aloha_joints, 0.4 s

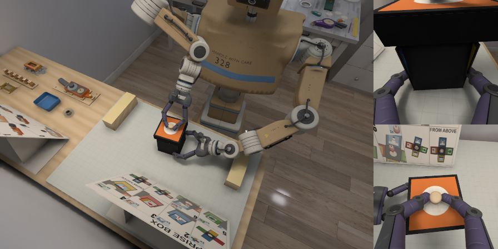R joints 134 10 -119 130 -72 -19 -58, 451 -175 161, 70 -7 -71, -10 -99 0, 16, tips 0 -17 146, 0 16 146. L joints 75 5 -92 61 -24 25 151, 462 -134 51, -1 -91 -42, -100 1 1, 94, tips 0 60 146, 0 -51 147. Torso joints 458. Base. Camera 835 12 831, -52 -16 -84, -33 94 2
[1.317, 0.090, -1.611, 1.061, -0.425, 0.445, 2.638, 0.75, 0.000, 0.060, 0.146, 0.000, -0.051, 0.147, 2.334, 0.173, -2.081, 2.268, -1.259, -0.331, -1.006, 0.13, 0.000, -0.017, 0.146, 0.000, 0.016, 0.146, 0.458, 0.000, 0.000, 0.000]

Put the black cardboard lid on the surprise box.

[1.317, 0.090, -1.610, 1.061, -0.426, 0.445, 2.638, 0.63, 0.000, 0.053, 0.147, 0.000, -0.041, 0.147, 2.320, 0.166, -2.088, 2.245, -1.258, -0.336, -1.012, 0.01, 0.000, -0.009, 0.143, 0.000, 0.004, 0.141, 0.458, 0.000, 0.000, 0.000]
